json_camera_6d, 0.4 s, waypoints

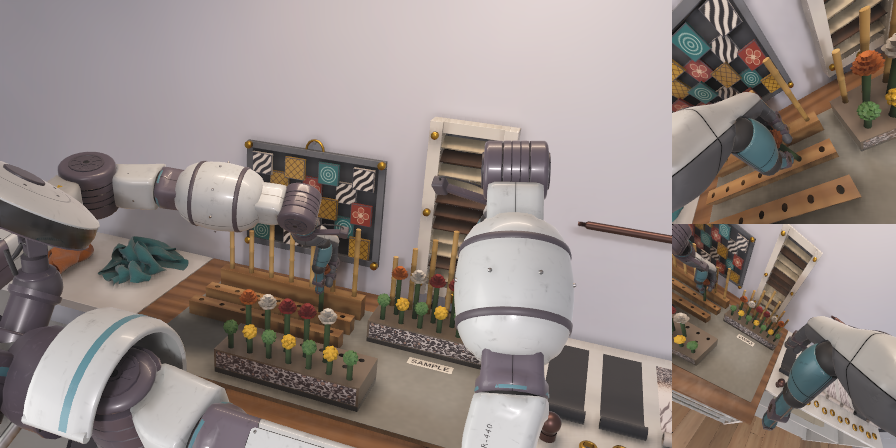R 248 91 1112, -5 93 38, 36 -34 87, 119, tips 21 -14 152, 30 130 154, 6 130 155. L -33 136 1613, -5 93 38, -28 35 -89, 14, tips 22 -41 153, 33 -76 154, 9 -74 154. Base. Camera 860, 5 -93 -38
{"right": {"position": [0.248, 0.091, 1.112], "rotation": [-0.933, -0.178, 0.312, 0.355, -0.335, 0.873], "gripper": 0.119, "thumb": [0.021, -0.014, 0.152], "index": [0.030, 0.130, 0.154], "middle": [0.006, 0.130, 0.155]}, "left": {"position": [-0.033, 0.136, 1.613], "rotation": [0.957, 0.150, -0.247, -0.285, 0.347, -0.893], "gripper": 0.014, "thumb": [0.022, -0.041, 0.153], "index": [0.033, -0.076, 0.154], "middle": [0.009, -0.074, 0.154]}, "base": [0.000, 0.000, 0.000]}

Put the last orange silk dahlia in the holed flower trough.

{"right": {"position": [0.248, 0.091, 1.112], "rotation": [-0.933, -0.178, 0.312, 0.355, -0.335, 0.873], "gripper": 0.119, "thumb": [0.021, -0.014, 0.152], "index": [0.030, 0.130, 0.154], "middle": [0.006, 0.130, 0.155]}, "left": {"position": [-0.033, 0.136, 1.613], "rotation": [0.957, 0.150, -0.247, -0.285, 0.347, -0.893], "gripper": 0.002, "thumb": [0.021, -0.047, 0.153], "index": [0.033, -0.070, 0.154], "middle": [0.009, -0.067, 0.154]}, "base": [0.000, 0.000, 0.000]}
